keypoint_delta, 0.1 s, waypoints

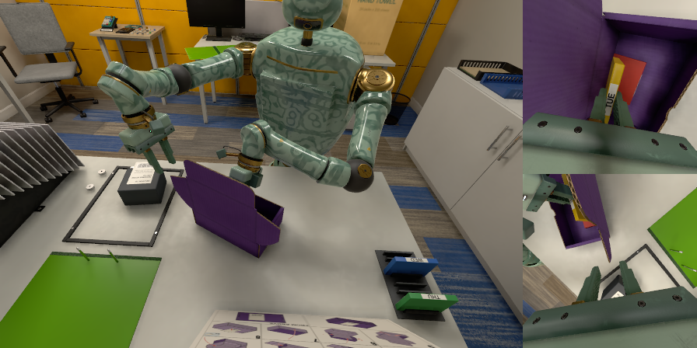R -238 418 480, 19 98 -5, -51 5 -86, 34. L -51 544 451, -26 87 -41, 43 48 76, 13. Base. Camera 1409, 2 68 73, 100 -4 0

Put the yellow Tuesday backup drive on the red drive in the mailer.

R500500500499500496503500504 L493524494506505510495493490 B500500500
